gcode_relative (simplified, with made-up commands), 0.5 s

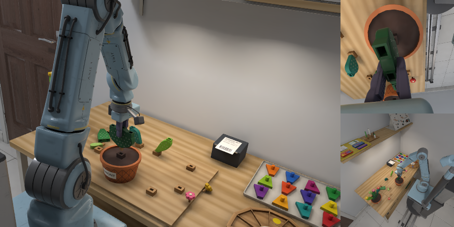R 387 99 946, -1 0 -100, -100 0 1, 17. Camera -291 -461 1439, 79 44 -42, 52 -85 10

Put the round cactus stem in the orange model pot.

G91 G1 X-0.2 Y0.5 Z-8.6 A0.0 B0.0 C0.0 S0.0
